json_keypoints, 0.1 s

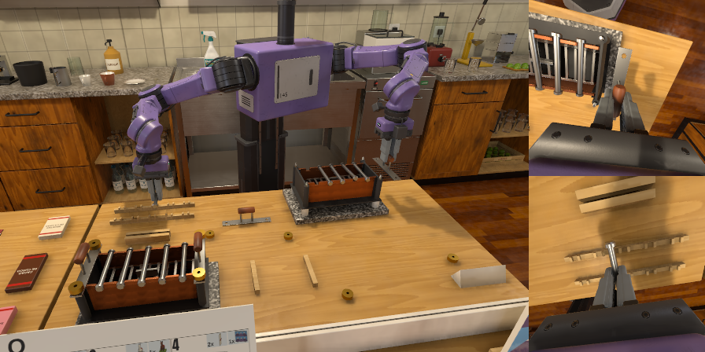R 204 -577 76, 0 -1 -100, -41 -91 1, 9. L 525 56 170, 0 1 -100, 39 92 1, 16. Base. Camera 1112 -771 636, -73 47 -49, 54 84 0
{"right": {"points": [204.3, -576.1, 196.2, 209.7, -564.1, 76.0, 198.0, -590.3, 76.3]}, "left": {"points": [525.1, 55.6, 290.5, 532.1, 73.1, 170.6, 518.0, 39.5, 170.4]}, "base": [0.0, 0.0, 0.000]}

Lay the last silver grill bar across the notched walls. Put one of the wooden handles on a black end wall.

{"right": {"points": [237.6, -510.2, 214.0, 241.5, -501.1, 94.0, 233.5, -519.4, 94.0]}, "left": {"points": [509.3, 27.1, 324.4, 512.2, 37.1, 204.4, 504.5, 18.3, 204.4]}}
